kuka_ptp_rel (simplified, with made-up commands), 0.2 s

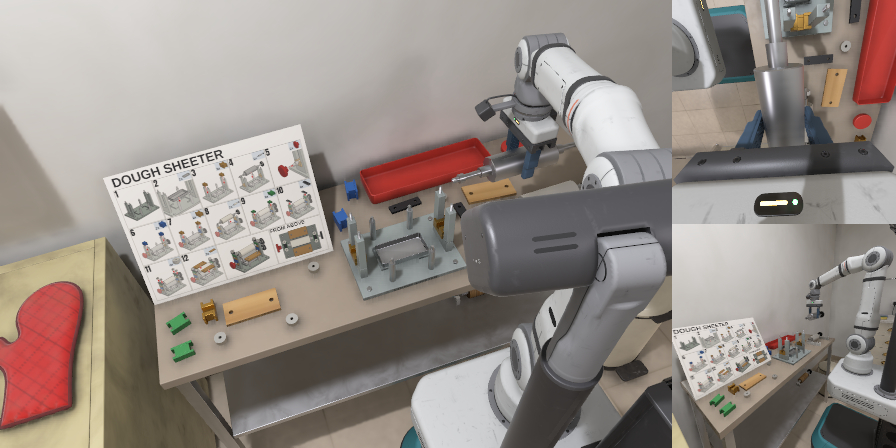R joints 18 -8 114 0 74 -108, 391 -108 1004, 0 -1 -100, 100 0 0, 49. Torso joints 319. Base. Camera -227 367 1697, 65 -11 -75, -28 -95 -10

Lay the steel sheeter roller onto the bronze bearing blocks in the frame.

PTP_REL {A1 -6.23, A2 -0.83, A3 -3.73, A4 -0.03, A5 4.59, A6 6.22}
GRIP(39.2)
